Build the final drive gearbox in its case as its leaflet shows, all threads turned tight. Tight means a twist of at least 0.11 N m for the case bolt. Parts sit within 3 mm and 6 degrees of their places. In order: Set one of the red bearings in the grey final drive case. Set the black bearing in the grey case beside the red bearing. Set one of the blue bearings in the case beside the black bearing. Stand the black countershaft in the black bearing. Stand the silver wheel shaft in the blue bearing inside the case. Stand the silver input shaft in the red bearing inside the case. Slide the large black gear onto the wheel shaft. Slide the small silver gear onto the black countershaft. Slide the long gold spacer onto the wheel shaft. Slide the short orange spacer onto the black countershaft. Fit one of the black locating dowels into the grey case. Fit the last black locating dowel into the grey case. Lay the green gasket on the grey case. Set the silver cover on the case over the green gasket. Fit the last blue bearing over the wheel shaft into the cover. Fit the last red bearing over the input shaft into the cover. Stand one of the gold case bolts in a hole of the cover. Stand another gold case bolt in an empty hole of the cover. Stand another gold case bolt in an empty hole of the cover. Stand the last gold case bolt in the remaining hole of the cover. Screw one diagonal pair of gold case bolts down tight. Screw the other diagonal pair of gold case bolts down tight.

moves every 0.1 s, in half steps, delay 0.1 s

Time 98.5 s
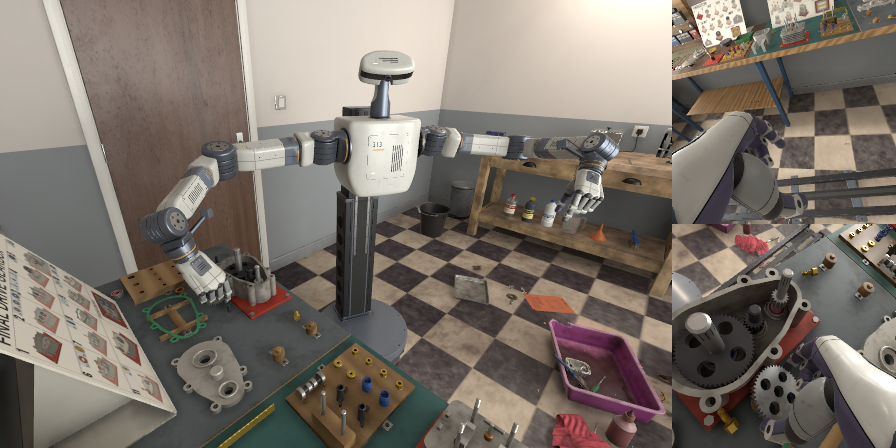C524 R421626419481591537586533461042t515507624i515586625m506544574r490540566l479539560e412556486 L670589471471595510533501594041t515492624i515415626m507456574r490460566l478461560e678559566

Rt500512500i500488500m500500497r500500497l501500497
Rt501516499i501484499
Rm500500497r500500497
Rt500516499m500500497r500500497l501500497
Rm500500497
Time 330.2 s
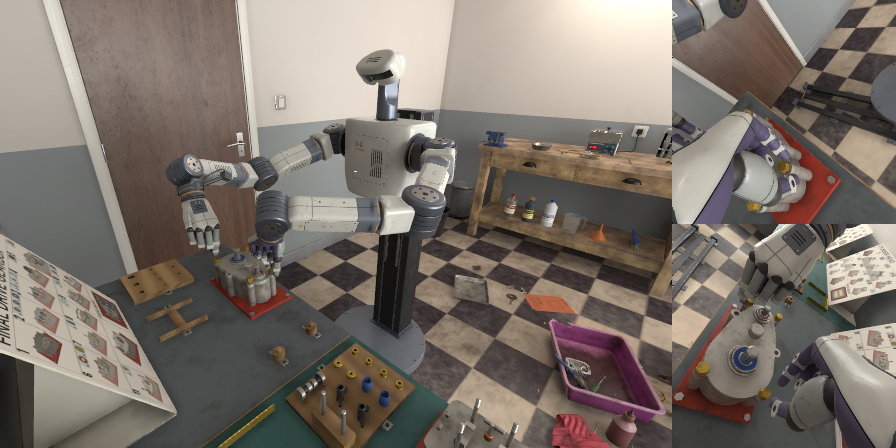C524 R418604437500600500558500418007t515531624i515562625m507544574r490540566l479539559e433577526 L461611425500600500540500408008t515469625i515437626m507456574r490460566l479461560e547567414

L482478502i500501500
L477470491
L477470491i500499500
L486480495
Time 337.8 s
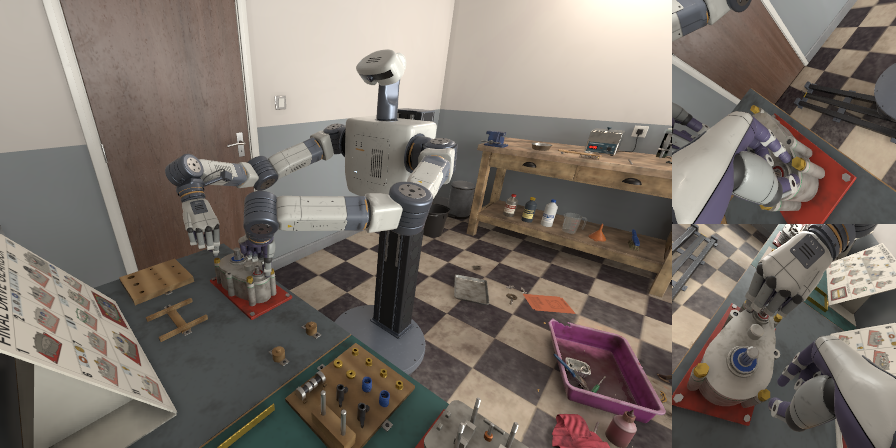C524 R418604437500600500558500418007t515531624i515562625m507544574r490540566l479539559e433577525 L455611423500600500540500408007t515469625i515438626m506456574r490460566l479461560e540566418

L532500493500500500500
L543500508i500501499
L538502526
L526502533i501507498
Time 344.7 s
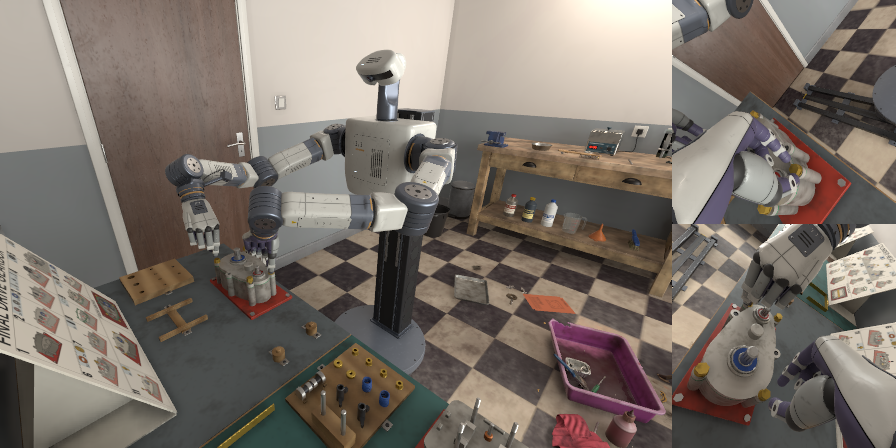C524 R418605436500600500558500418007t515531624i516562625m507544574r490540566l479539559e433577525 L458609425500600500540500408007t515469624i515438625m506456574r490460566l479461560e543566416

L476506489
L488500482
L511500476
L533500487
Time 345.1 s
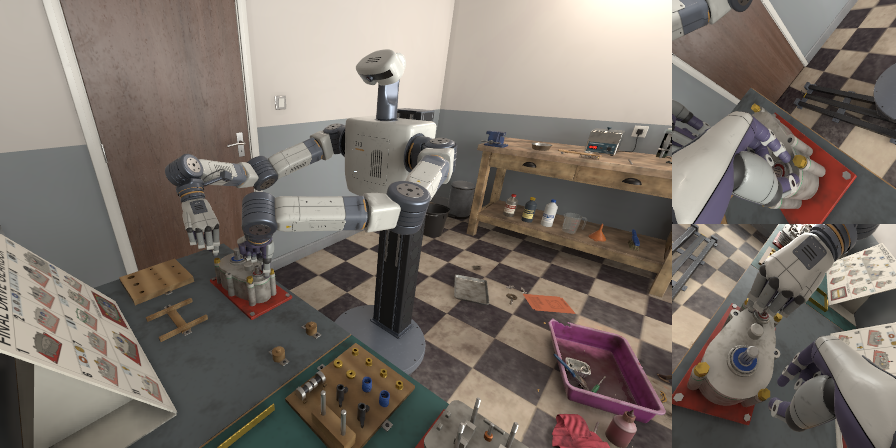C524 R417605437500600500558500418007t515531624i516562625m507544574r490540566l479539559e433577525 L455611422500600500539500408007t515469624i516438626m507456575r490460566l479461560e539566418

L544502506
L538504526
L525504534i501509498
L495500535i501506499
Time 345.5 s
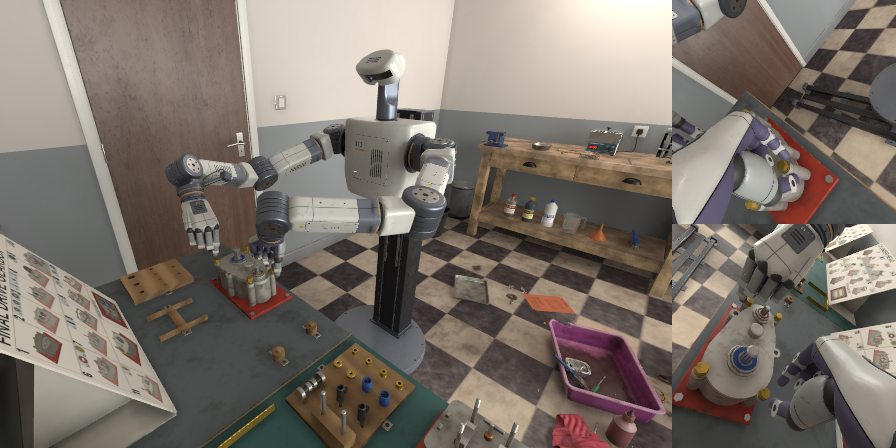C524 R418605437500600500558500418007t515531624i516562625m507544574r490540566l479539559e433577526 L462611424500600500540500408008t515469624i515436626m507456574r490460566l479461560e547567415

L471500528i500501500
L456500511i500499500
L456500489
L468500473t494497499
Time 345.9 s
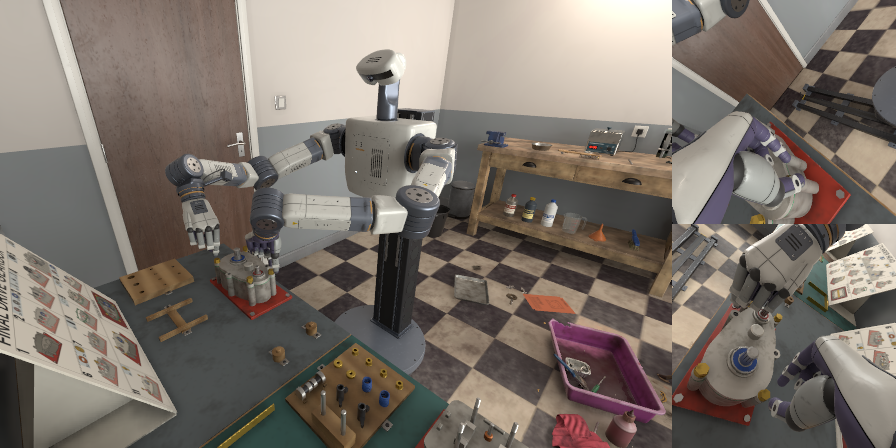C524 R418604437500600500558500418007t515531624i516562625m507544574r490540566l479539559e433577525 L457611428501600500540500408010t524472625i516438625m507456574r490460566l479461560e543568416

L482500466t488496499e483486508
L501492481t490493498
L516478499t497498499
L517466504t500500501
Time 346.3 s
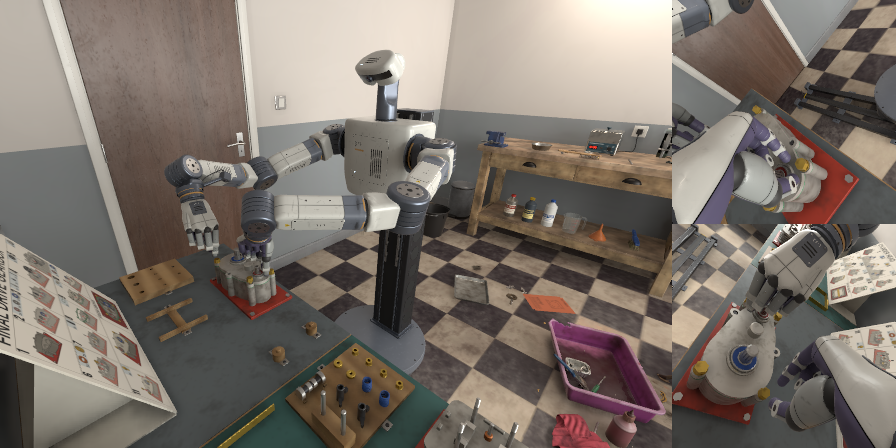C524 R417605437500600500558500418007t515531624i516562625m507544574r490540566l479539559e433577526 L455609424500600500540500408006t514468624i516438625m507456574r490460566l479461560e540565417

L509468501t501501500
L500482500t501501500
hold
hold
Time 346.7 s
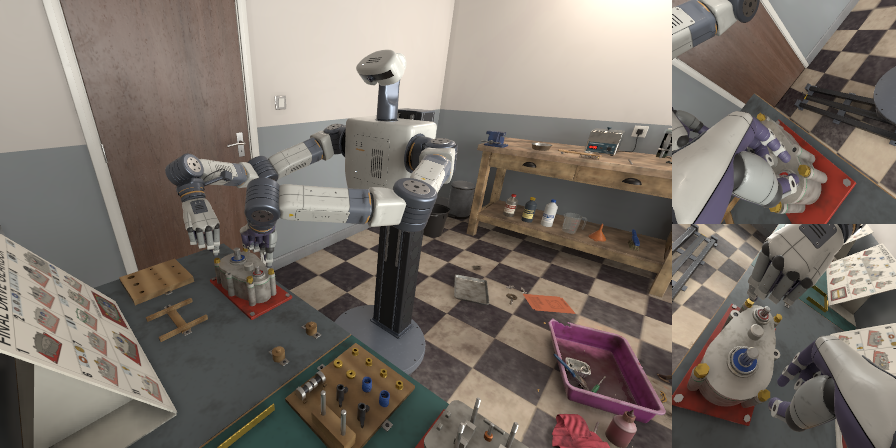C524 R418604436500600500558500418007t515531624i516562625m507544574r490540566l479539559e433577525 L456604424500600500540500408007t515469624i516438625m507456574r490460566l479461560e541564416

hold
hold
hold
L503506499500468500500t500501500i499498500
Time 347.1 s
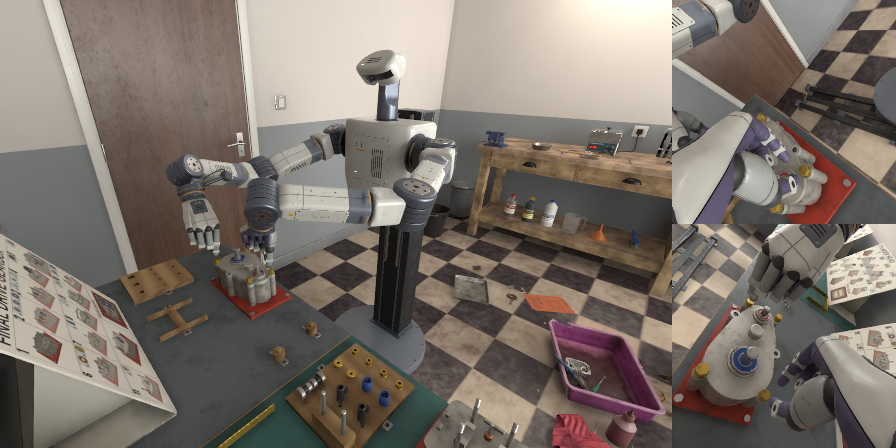C524 R418604437500600500558500418007t515531624i516562625m507544574r490540566l479539559e433577525 L457604424500600500539500408007t515469624i516438625m507456574r490460566l479461560e541564417

L507514500500434500500
L510518500500418500500e585508468
L506516502499422502500i500499500e570498475
L501514503501452503500e541496487
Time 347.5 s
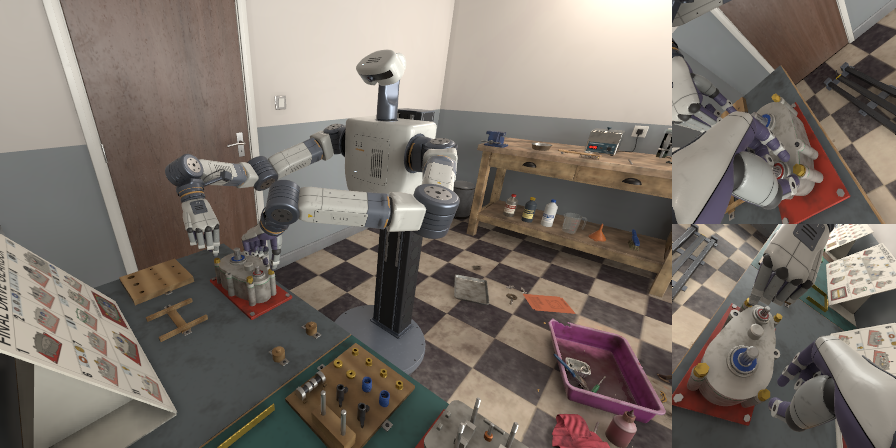C524 R418604436500600500558500418007t515531624i516562625m507544574r490540566l479539559e433577525 L458607424501600500575499434009t515470624i515436625m507456574r490460566l479461560e552565412

R497500501 L499516502502482501500e515502496
L500516500e504510501
L500516500e502510501
L500510500
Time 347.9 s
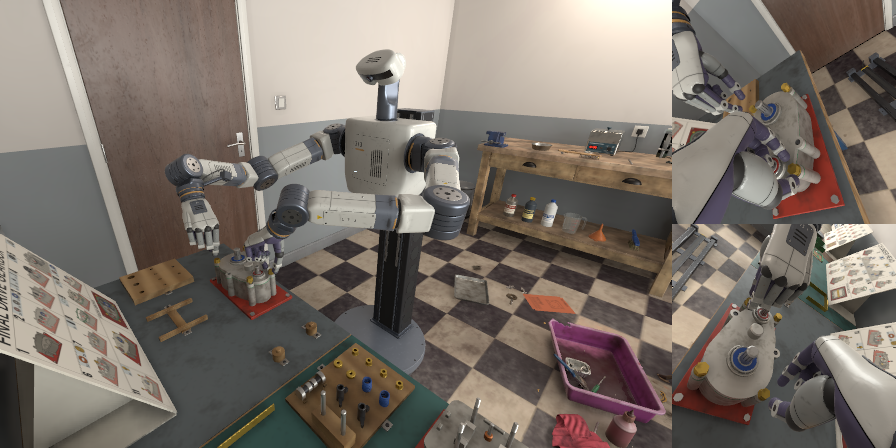C524 R417604437500600500558500418007t515531624i516562625m507544574r490540566l479539559e433576525 L458610425500600500584500446009t515470624i515436625m506456574r490460566l479461560e558566411

hold
hold
hold
Lt500496500i500504500
hold
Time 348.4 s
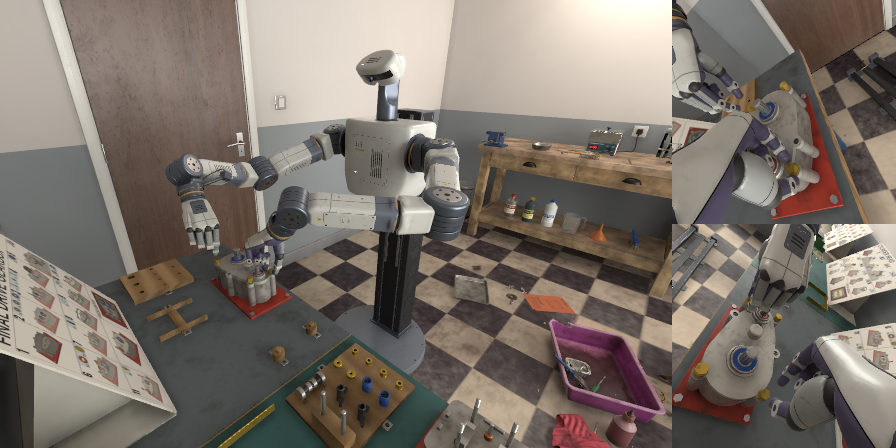C524 R418604436500600500558500418007t515531624i516562625m507544574r490540566l479539559e433576525 L458611425500600500584500446009t515470624i515436625m506456574r490460566l479461560e558566411

hold
L500500500500504500500t501495499i501505499m500500499r500500499l500500499
L501500498500528500500t502488496i502511496m500500497r500500497l500500497
L501500498500552500500t502487496i502511496l501500497
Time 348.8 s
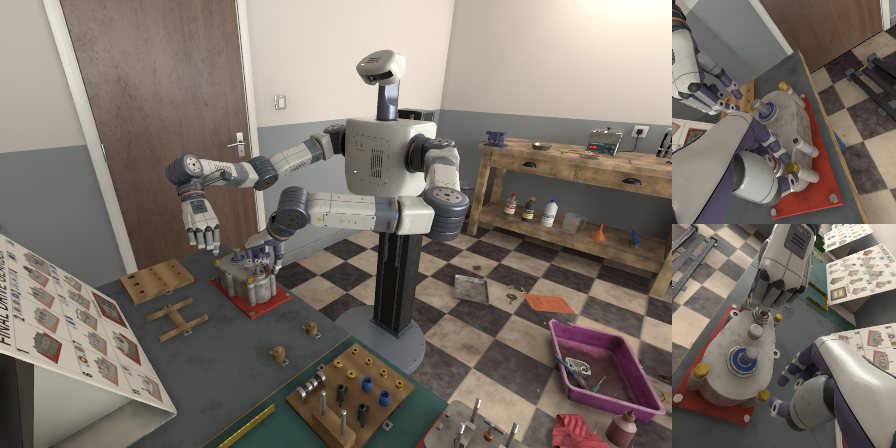C524 R418604436500600500558500418007t515531624i516562625m507544574r490540566l479539559e433576525 L458611424500600500582500443003t515466624i516441625m507456574r490460566l479461560e557566411

L500500500500564500500t501490497m500500497r500500497
L499500502500566500500t500489497i502512496m500500497r500500497l501499497
L499498502500566500500t498489497m500500497
L500498500500566500500m500500497r500500497l500500498e431484530
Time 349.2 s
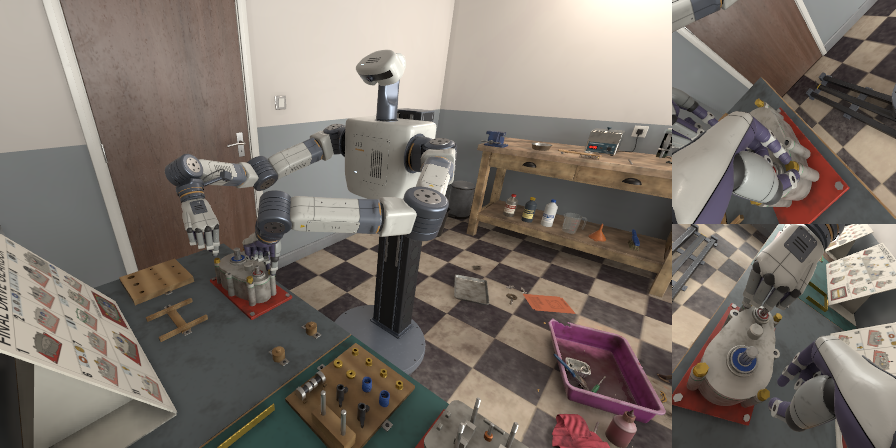C524 R418604436500600500558500418007t515531624i516562625m507544574r490540566l479539559e433576525 L458611424500600500544500410002t518465624i516441625m507456570r490460561l479460555e544568416

L501500503500566500500t497490496i502511496m500500497r500500497l500500498
L501500503498562499500t497492497i502510497m500500497l500500498
L505500503498540499500t500495498i501508497m500500497r500499497l500499498
L506498502498516499500t501496499i501507498m500500497l500499498
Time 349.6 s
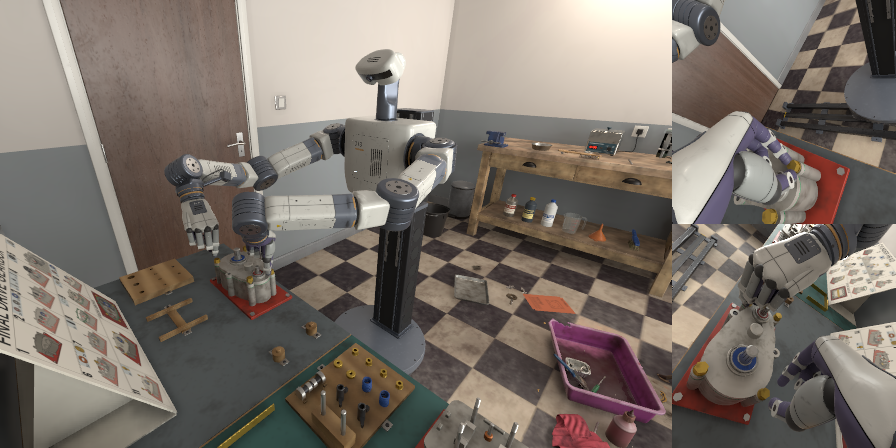C524 R417605436500600500558500418007t515531624i516562625m507544574r490540566l479539559e433576525 L457611425500600500507500400000t514463623i516442625m507456566r490460559l479460553e533565421

Lt501495499i501506498m500500497
Lt502493498m500499498r500499499l500499499
Lt502495499i501505499
Lt501498500i500502500m500500501
Lt501501500i500499500r500501501l500501501
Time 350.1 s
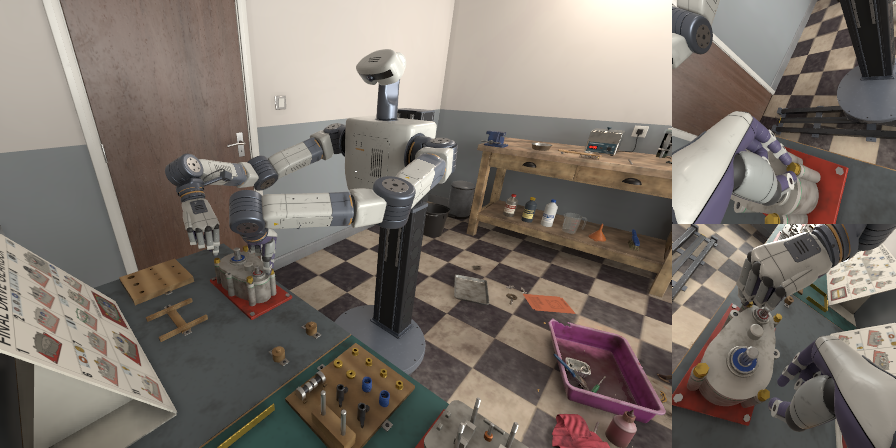C524 R418604436500600500558500418007t515531624i516562625m507544574r490540566l479539559e433576525 L457610425500600500504500400002t513465624i516442625m507455563r490458556l478458551e531564422

L501494498500496500500t501502500i500499500
L501482498
L494468498
L491464499t500501500i499499500m500500502r500500502l500500502
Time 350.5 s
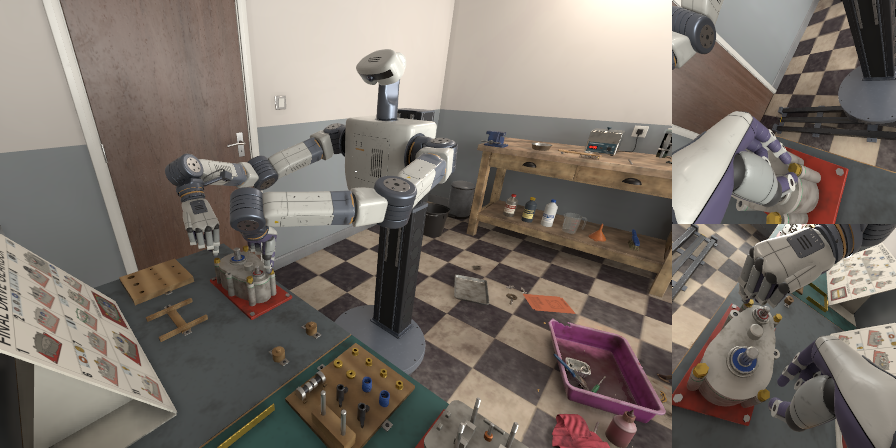C524 R418604436500600500558500418007t515531624i516562625m507544574r490540566l479539559e433576525 L458608425500600500505500400004t514467624i516440625m507455564r490459557l478459552e532564422

L492476502t501501500i500498500r500500504l501501504
L497492501i500498500m500503505r500501504l501501503
Lt501501500m500502505r500500505l500500502
Lm499500503r500500504l500500502
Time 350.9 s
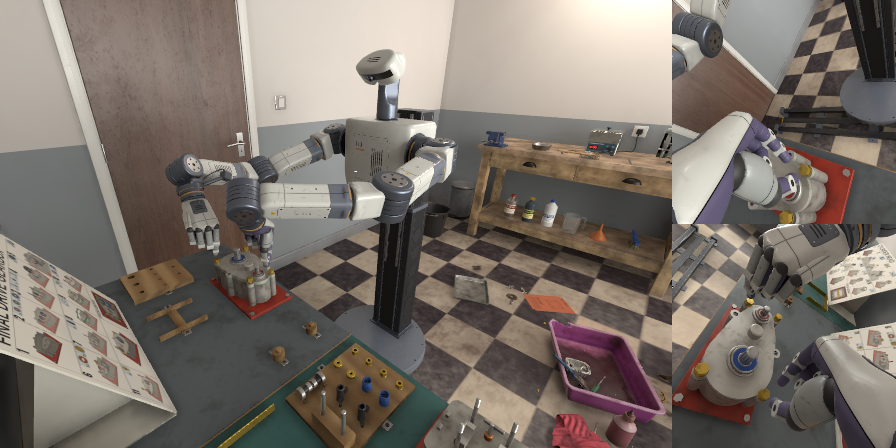C524 R418604437500600500558500418007t515531624i516562625m507544574r490540566l479539559e433576525 L456604425500600500506500400005t514468624i516438625m507457568r491460561l479460556e530561423

R500498500500498500500 L500498500500498500500m499500502
R502488501500492500500 L498492499500492500500m500500502r500500502l500500502
R503476502500482500500 L497484498500484500500m500500502l500500502
R512470511500468500500 L494482491500470500500i499500500m500500502
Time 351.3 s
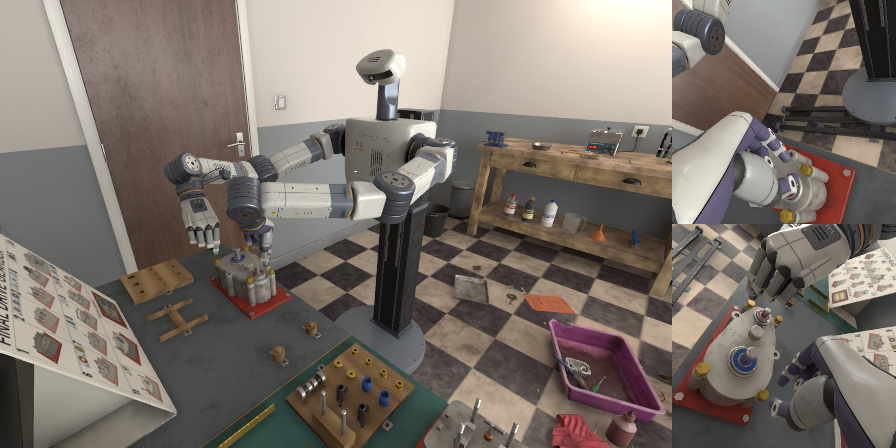C524 R418603437500600500561500421007t515531624i516562625m507544574r490540566l479539559e433575525 L456603424500600500509500400006t515468624i516438625m506458571r491460565l478460558e531561422

R522470520500456500500 L490484486500458500500m500500502l501501501e526490479
R533480530500446500500 L485490480500450500500m500499502
R541492535500438500500e501486496 L480494476500444500500
R546504539500436500500e492484504 L478498475500442500500
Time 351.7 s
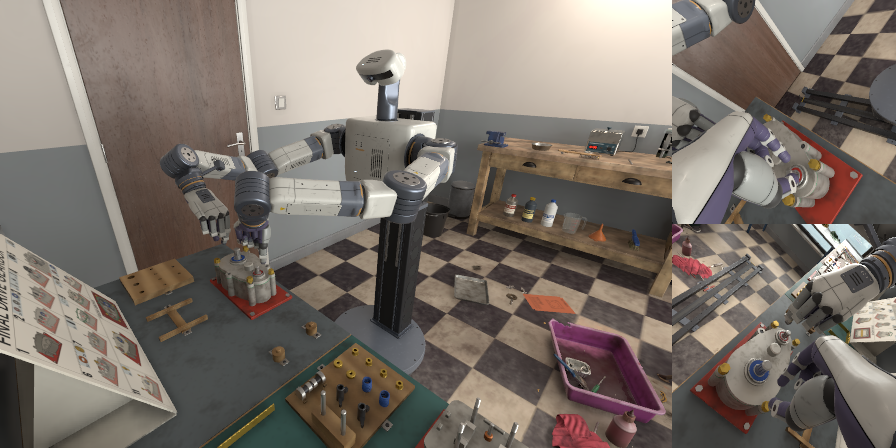C524 R423598441500600500584500445007t515531624i516562625m507544574r490540566l479539559e434571522 L454600421500600500539500408006t515468624i515438625m506457573r491460566l479461559e536560419

R543510539500438500500e488482511 L479500474499440502500t500501501
R540514537501442498500e492484509 L479502474499440502500
R536518532501450498500e493488503 L479504474500442500500
R524524521501460498500e499490502 L481506478500448500500
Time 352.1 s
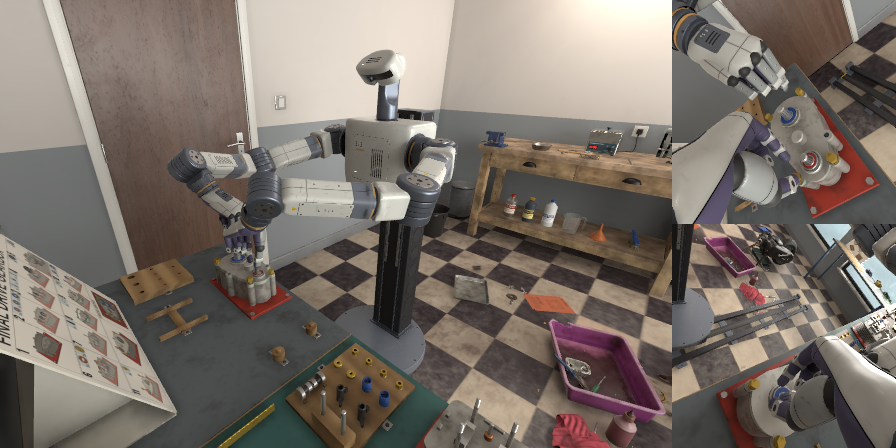C524 R432600449500600499599500485007t515531624i516562625m507544574r490540566l479539559e432568523 L449600416500600500574500433007t515469625i515438625m506456574r491460566l479461559e542560415

R514526512501474498500e501492496 L485512483499454502500
R505520506501486498500e502498497 L491518489499464502500
Re501498496 L495518494500474500500
L498514499
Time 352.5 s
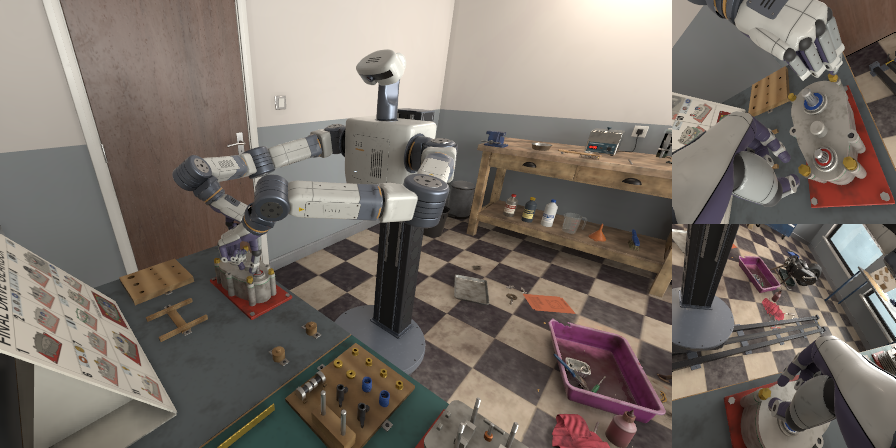C524 R434604452500600500600500502007t515531624i516562625m507544574r490540566l479539559e432566523 L447603412500600500591500458007t515469625i515438625m506456574r491460566l479461559e547560414

hold
L500500500499500502500
hold
hold
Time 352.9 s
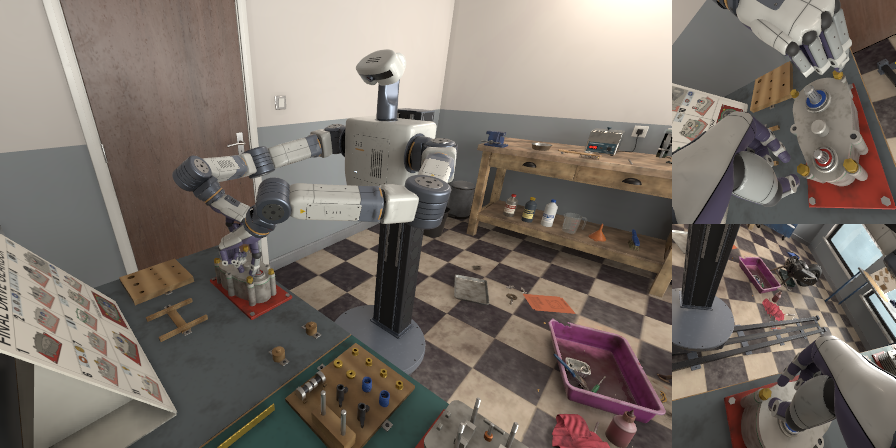C524 R434604452501600500600499502007t515531624i516562625m507544574r490540566l479539559e432566523 L446604412500600500592500461007t515469625i515438625m506456574r491460566l479461559e548560413

R501510503 L502510504
R500520507501500503500e493506510 L504520508
R500526507e492504512 L503526507
R500524500e498500503 L500524500
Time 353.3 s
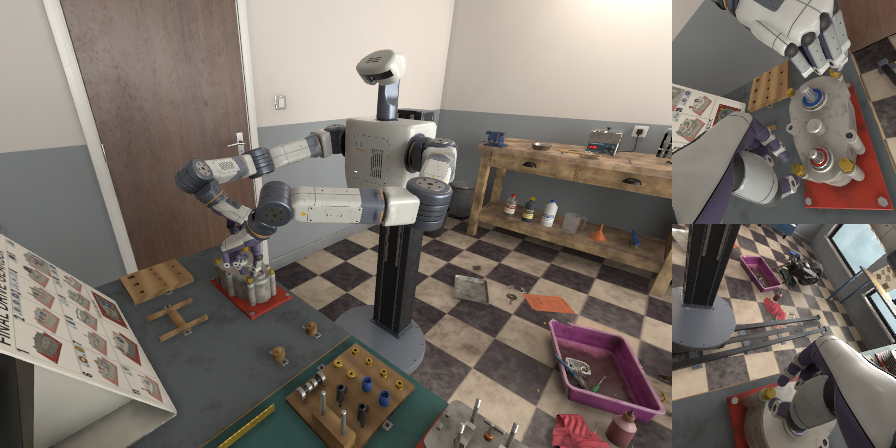C524 R434607452499600500600501502007t515531624i516562625m507544574r490540566l479539559e431567524 L447606413500600500592500461007t515469625i515438625m506456574r491460566l479461559e548561413

R500516486 L495516487
R504506473 L493506475
R512502482 L505500479
R521500502 L521500495
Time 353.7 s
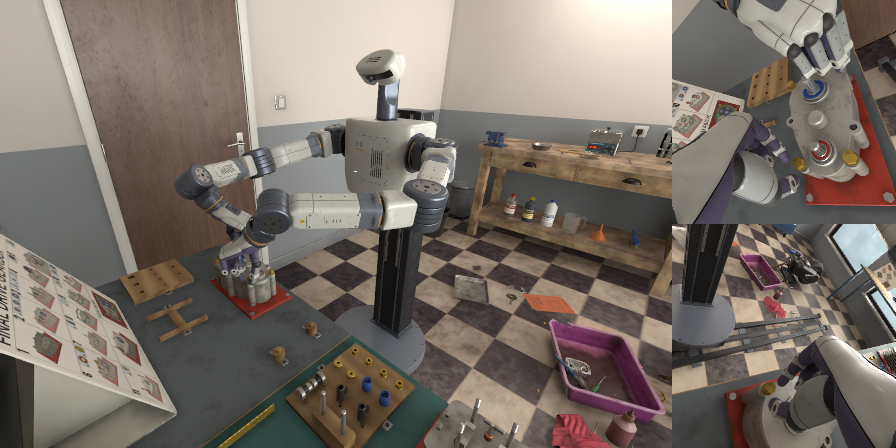C524 R435610449500600500600500502007t515531624i516562625m507544574r490540566l479539559e433566522 L446609410500600500592500461007t515469625i515438625m506456574r491460566l479461559e547563414

R517498529 L526498518500500500500
R506498545 L520498538
R488500545 L508500549
R478500539t508505500 L495502550i501508499
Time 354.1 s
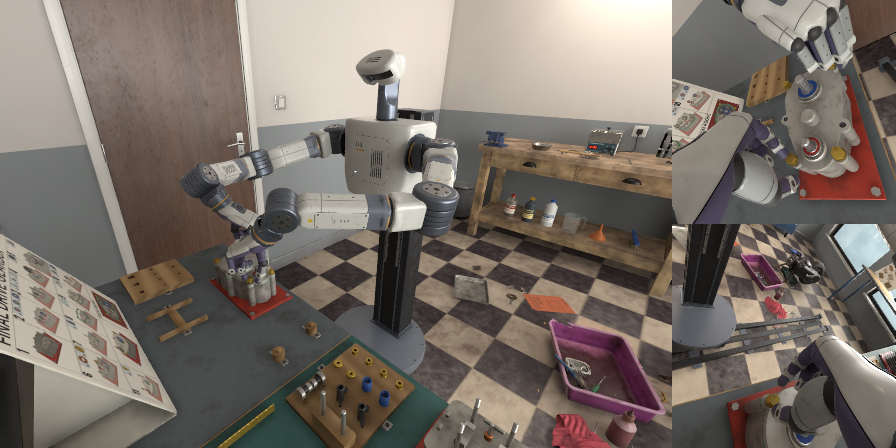C524 R437610454499600500600501502012t508526625i516562625m507544574r490540566l479539559e430569527 L450609413500600500592500462011t515469625i514431626m506456574r491460566l479461559e552563412

R475498512t507507499 L480498522i501506499
R474500482t502502500 L468500497i500501500
R479504459t499500500 L467504470
R494502452 L476502457i500499500
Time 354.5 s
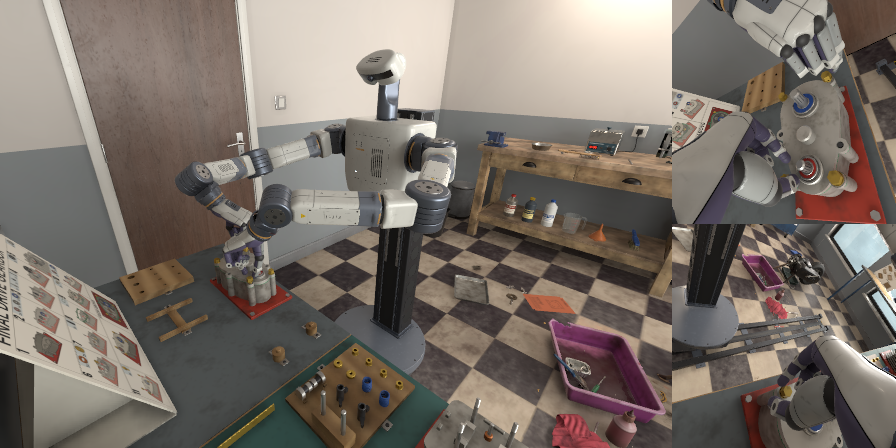C524 R431610455500600501600500502008t516532624i516565626m507544574r490540566l479539559e430568526 L445609416500600500592500461009t520471625i515438625m506456574r491460566l479461559e546564414

R511500452 L493502454t495497499
R519506462i500493499 L506508453
R523506487 L521510476t496498499e524500490
R528498516i500499500e477510533 L532498503t499500500e537494484
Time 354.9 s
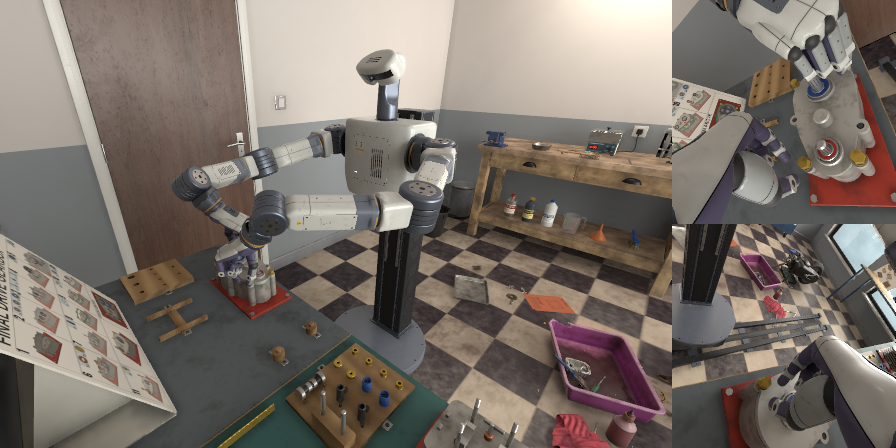C524 R434610447500600501600500502006t515532624i516562626m507544574r490540566l479539559e435566519 L445610409500600500592500461007t515469624i516438625m506456574r491460566l479461559e545564415

R521494541i500501500 L535494531
R507498551 L524498543500500500500t501501500
R487504544t503501500 L507504546
R475504536t510502501 L495508540i501506499
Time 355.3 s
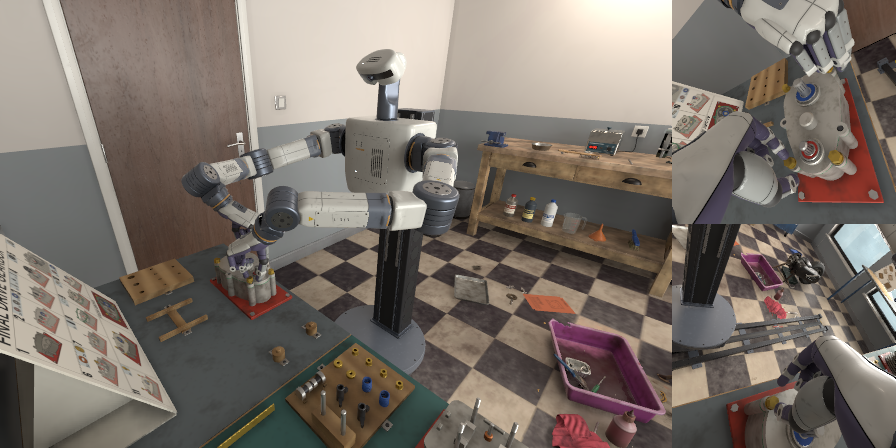C524 R437609454499600499600501502009t505529624i516562626m507544574r490540566l479539559e430568527 L450608414499600500592501462009t515469624i515433626m506456574r491460566l479461559e552563412

R469508513t513503501 L476504520
R470502484t504501500 L465500498i500501500
R481502460t500500499 L468502473
R497500452t498500500 L478500458
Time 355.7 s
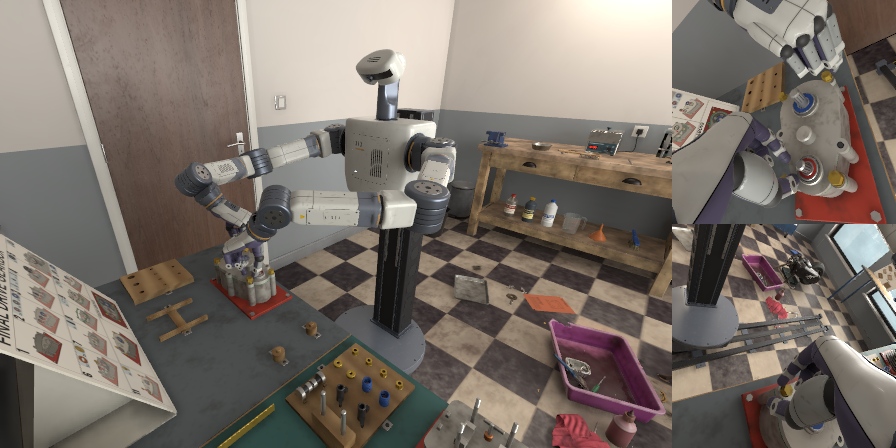C524 R431610455500600500600500502007t517532625i516563626m507544574r490540566l479539559e429568528 L445609417500600500592500461008t517470624i516438625m506456574r491460566l479461559e548564414

R512500450 L492502451t495498500
R519504462t499500500i499493498 L505506450
R525506488 L521510476t495499500
R526500518i500499500 L533498505t499500500e540498484
